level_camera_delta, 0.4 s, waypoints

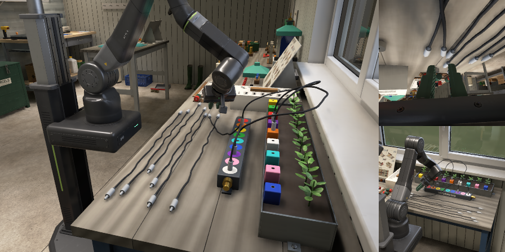R 94 354 1033, -10 71 70, -99 -1 -14, 19. Base. Camera 1278, 0 39 92, 100 1 0

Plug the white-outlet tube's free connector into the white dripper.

R500505501501501499500
